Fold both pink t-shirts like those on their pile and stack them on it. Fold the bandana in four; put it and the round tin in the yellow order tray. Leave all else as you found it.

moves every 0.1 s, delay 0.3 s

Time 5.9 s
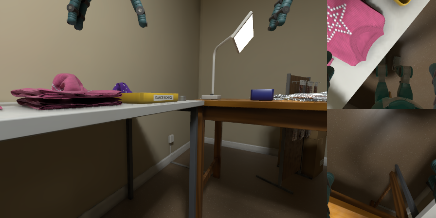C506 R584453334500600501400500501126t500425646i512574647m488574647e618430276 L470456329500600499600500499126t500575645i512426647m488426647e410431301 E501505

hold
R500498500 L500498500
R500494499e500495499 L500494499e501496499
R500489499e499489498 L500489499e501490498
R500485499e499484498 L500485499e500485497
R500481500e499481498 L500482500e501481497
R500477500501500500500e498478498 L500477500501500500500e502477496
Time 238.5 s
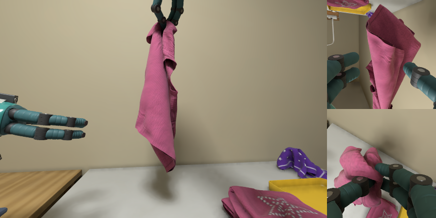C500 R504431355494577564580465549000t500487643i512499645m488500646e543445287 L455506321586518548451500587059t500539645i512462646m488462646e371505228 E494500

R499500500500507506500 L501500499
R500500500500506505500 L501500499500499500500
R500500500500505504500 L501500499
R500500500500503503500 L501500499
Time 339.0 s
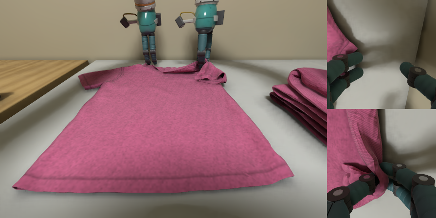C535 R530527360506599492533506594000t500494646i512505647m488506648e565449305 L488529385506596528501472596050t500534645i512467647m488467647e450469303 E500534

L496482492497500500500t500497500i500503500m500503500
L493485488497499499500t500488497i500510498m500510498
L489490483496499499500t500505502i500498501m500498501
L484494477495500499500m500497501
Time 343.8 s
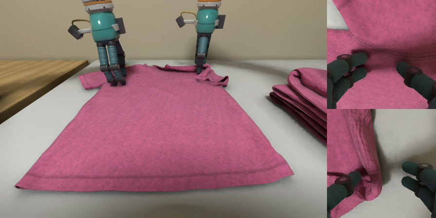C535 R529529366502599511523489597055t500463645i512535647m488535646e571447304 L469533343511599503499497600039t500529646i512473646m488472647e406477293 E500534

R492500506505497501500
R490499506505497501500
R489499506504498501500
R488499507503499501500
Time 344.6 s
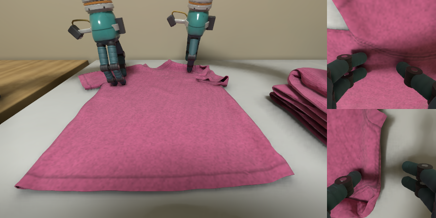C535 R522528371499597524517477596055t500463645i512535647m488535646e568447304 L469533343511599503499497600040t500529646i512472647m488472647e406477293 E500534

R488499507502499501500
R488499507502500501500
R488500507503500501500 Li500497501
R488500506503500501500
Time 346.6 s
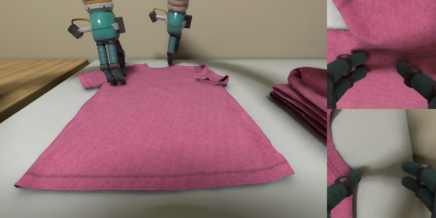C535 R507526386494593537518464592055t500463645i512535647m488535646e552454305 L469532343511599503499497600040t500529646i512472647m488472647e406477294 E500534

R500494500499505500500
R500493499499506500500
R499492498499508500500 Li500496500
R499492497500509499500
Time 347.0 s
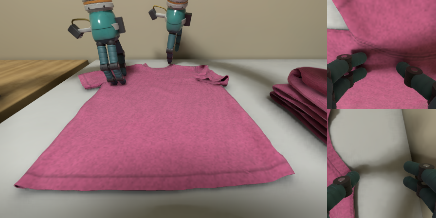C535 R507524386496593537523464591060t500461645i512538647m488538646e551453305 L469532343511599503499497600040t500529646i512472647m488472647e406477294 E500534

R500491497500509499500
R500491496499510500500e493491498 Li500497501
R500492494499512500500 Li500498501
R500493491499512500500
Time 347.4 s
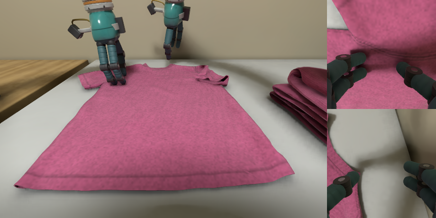C535 R507521385501593537533465588060t500461645i512538647m488538646e550451305 L469532343511599503499497600040t500529646i512471646m488472647e406477294 E500534

R501495487498512500500
R504493484499512499500 Li500499501
R505494481499512499500
R505495478499512500500 Li500500501
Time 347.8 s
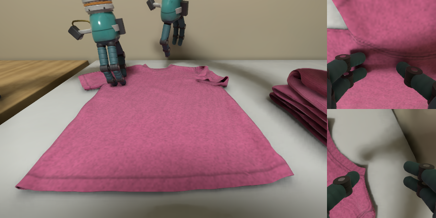C535 R508518382507594535548466581060t500461645i512538647m488538646e548448304 L469533343511599503499497600040t500529646i512471646m488472647e406477293 E500534

R505496477499512500500
R506496478499512499500e505483497
R506497479498512499500e503486497
R506499480498512500500e503489498
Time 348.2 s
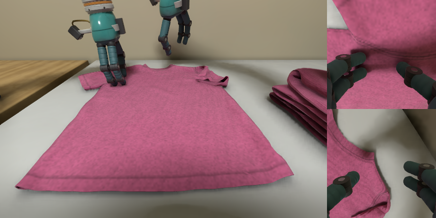C535 R510515373513594532562467572060t500461645i512538647m488538646e551441303 L469533343511599503499497600040t500529646i512471647m488472647e406477293 E500534

R506500482499512500500
R507504482499512500500
R507505483498512500500 Li500501500
R507507483498512499500
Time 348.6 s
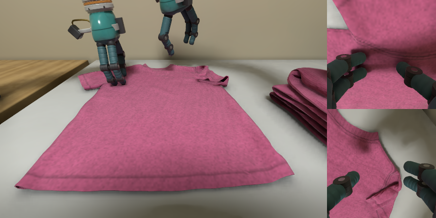C535 R512514364519594528573468560060t500461645i512538647m488538646e554434302 L469533343511599503499497600040t500529646i512471647m488472647e406477293 E500534

R507509484499512499500
R507510486499512500500
R507510489499512500500
R505510493499512499500
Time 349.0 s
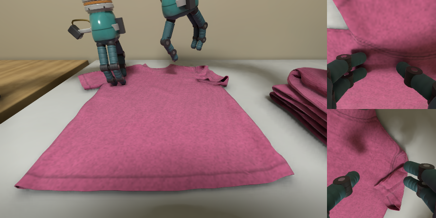C535 R516517356524595522583468546060t500461645i512538647m488538646e555432302 L469533343511599503499497600040t500529646i512472647m488472647e406477293 E500534

R503509496499512499500
R502509498499511500500
R501509498499510500500
R501508499499509500500
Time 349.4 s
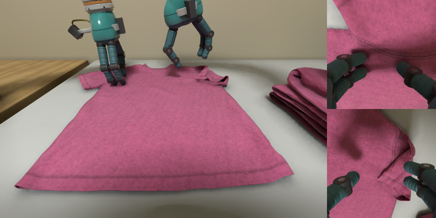C535 R518521352528595516590468530060t500461645i512538647m488538646e556433302 L469533343511599503499497600040t500529646i512472647m488472647e406477294 E500534

R500507500499508500500e494504500
R500506500499507500500
R500505500500505500500
R501505500500504500500
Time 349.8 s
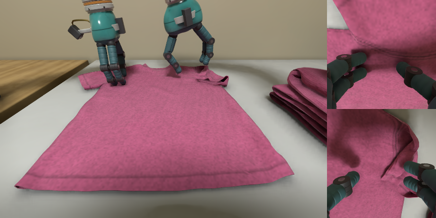C535 R519525351530595511593469517060t500461645i512538647m488538646e554437303 L469533343511599503499497600040t500529646i512472647m488472647e406477293 E500534

R501503500500504500500
R500502500
hold
hold
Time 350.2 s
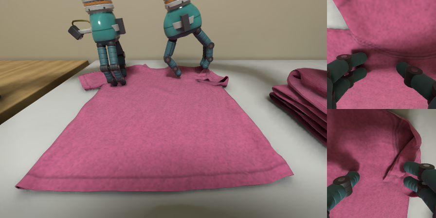C535 R519527351530595508595469510060t500461645i512538647m488538646e552438303 L469533343511599503499497600040t500529646i512472647m488472647e406477293 E500534

hold
R502500500
R505500499
R509501499
R511501499
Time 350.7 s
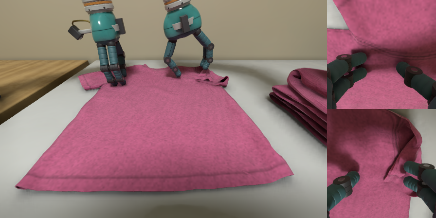C535 R519527351530595508595469509060t500461645i512538647m488538646e552439303 L469533343511599503499497600040t500529646i512472647m488472647e406477293 E500534

R513501498
R515501498
R517501499
R519501499
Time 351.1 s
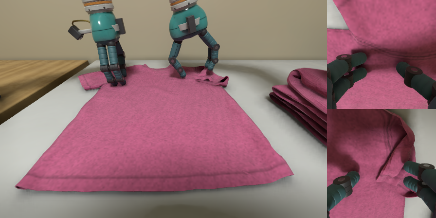C535 R523527350530595508595469509060t500461645i512538647m488538646e555438303 L469533343511599503499497600040t500529646i512472647m488472647e406477293 E500534

R520501499
R520500500e512494498
R520500500
R520499500
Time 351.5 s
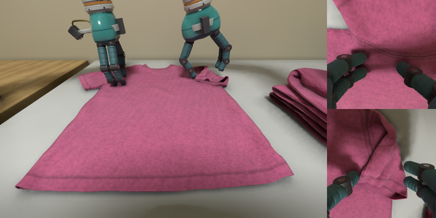C535 R531528350530595508595469509060t500461645i512538647m488538646e561436303 L469533343511599503499497600040t500529646i512472647m488472647e406477293 E500534

R521500501499500499500
R520499501
R520499501
R520498501
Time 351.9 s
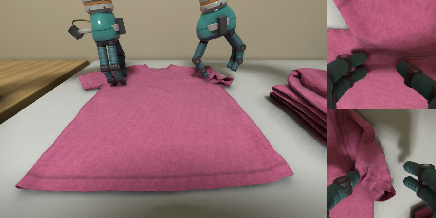C535 R540527350531595508595469509060t500461645i512538647m488538646e568434302 L469533343511599503499497600040t500529646i512472647m488472647e406477293 E500534

R520498501
R520499501
R520500501
R520500501e512498496
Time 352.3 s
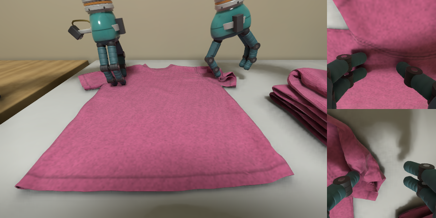C535 R549527350531595507594468509060t500461645i512538647m488538646e574433301 L469533343511599503499497600040t500529646i512472647m488472647e406477293 E500534

R520500501e511497496
R520500501e512497495
R518501500e512500496
R516499502e509497496
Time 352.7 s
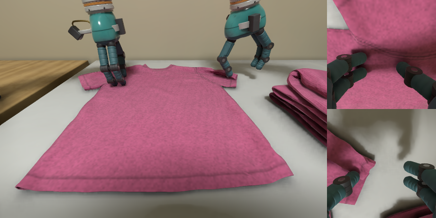C535 R557527351531595507594468509060t500461645i512538647m488538646e580433299 L469533343511599503499497600040t500529646i512472647m488472647e406477293 E500534

R513502501e507500497
R511500501
R509500501
R506501500e508503497
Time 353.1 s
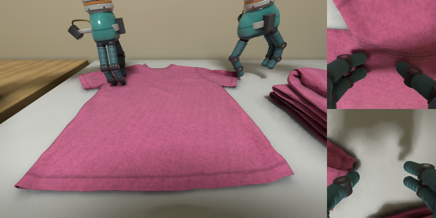C535 R565527351531595507594468509060t500461645i512538647m488538646e585432297 L469533343511599503499497600040t500529646i512472646m488472647e406477294 E500534

R503500500
hold
Li500499500
hold
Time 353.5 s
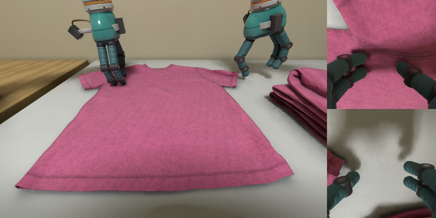C535 R569527351531595507594468509060t500461645i512538647m488538646e588433296 L469533343511599503499497600040t500529646i512472647m488472647e406477293 E500534

hold
R500499500500501501500t500505500i500495500m500495500 L500498500500502500500
R500498500 L500494500500504500500
R500496501500502501500t500505500i500495500 L501489500500505501500
R500495501500502501500t500504500i500496500m500495500 L501486499500507501500
R500495500500502502500t500507499i500494499m500494499 L502485498500509501500
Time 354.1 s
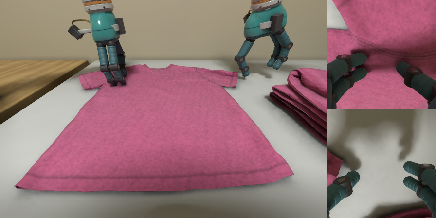C535 R569527351531595507595469508058t500462645i512537647m488538646e588433296 L469533343511599503500497600040t500529646i512472646m488472647e406477293 E500534

R499495500500503502500t500502500i500498500m500497500 L502485497500510501500
R498494500500504503500t500508498i500494499m500495499 L504486495499511501500
R497494501500504503500t500498501i500501501m500501501 L507488492499513501500
R497495501500504503500 L513488487499514502500
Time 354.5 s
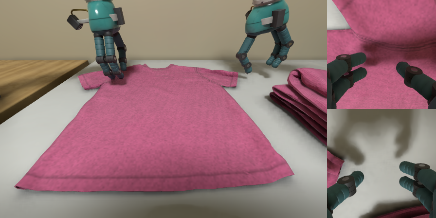C535 R569525351529595506595470506046t500468645i512531646m488531646e589432295 L469527342510600502510497599040t500529646i512472646m488472647e407474294 E500534

R497497501500504503500t500496501 L520488482499514502500
R496498501500505503500i500501500 L526489477499515502500
R495500502500505503500 L530489474500516501500
R492500502500504503500 L532491471499515501500
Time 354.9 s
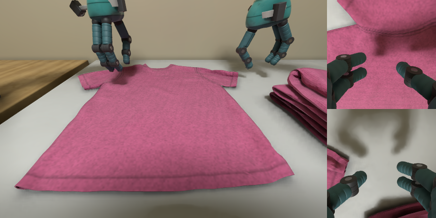C535 R567522351525597504597475500043t500470645i512529647m488530646e590432295 L473521339508600499529499596040t500529646i512472646m488472647e409471296 E500534

R490500502500504503500 L535492470499515502500
R489500503500505503500 L535494469499515502500
R488500504500505503500 L535496469499515502500
R487500504500504503500 L533498470499515502500
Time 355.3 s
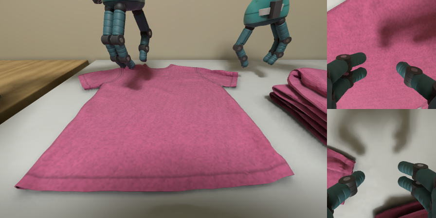C535 R565522352521598503598479493045t500469645i512530647m488530647e590432295 L485517328505600497550500587040t500529646i512472646m488472647e416469299 E500534

R487501503501504503500 L532498472499515501500e528492506
R488501503501505503500 L531501472499515501500e528487505
R489500503500505504500 L531502472499515501500
R491499503500504504500 L532504471499515501500
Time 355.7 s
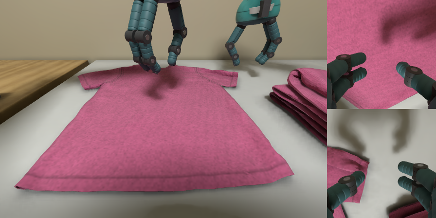C535 R559522353517599501598484487045t500468645i512530647m488530647e588434297 L500515315501600495568503573040t500529646i512472646m488472647e428468302 E500534

R493501502500504503500 L532506470499515502500
R494501502500505503500 L531507471499515502500
R495502501500505503500 L530508472499515501500
R496504501500504503500 L527509475499515501500
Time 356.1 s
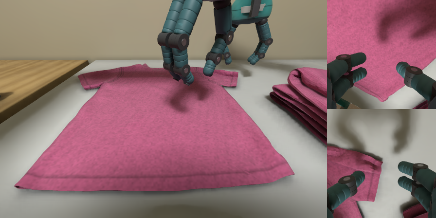C535 R555522355512599501597489480045t500468645i512530647m488530647e586435298 L514515302498600494583505555040t500529646i512472646m488472647e442465304 E500534

R497507501500504503500 L522510479500515501500
R498508501500504503500 L517510484500514501500
R498508501501504503500e501502500 L513511488499513501500
R498508500501504503500e500500500 L509514492499512501500
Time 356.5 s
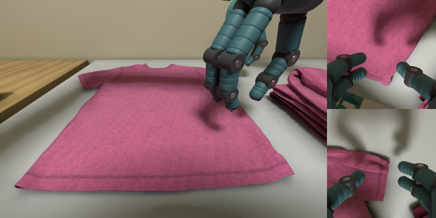C535 R552523355507600500596493473045t500468645i512530647m488530647e586436298 L527519290493600493593508535040t500529646i512472646m488472647e457466302 E500534

R499508500500503502500e501503500 L506516494500511501500
R499507500500503502500 L504516496500509501500
R500505500 L504514497500507501500
R500504500500502501500 L503512498500506501500
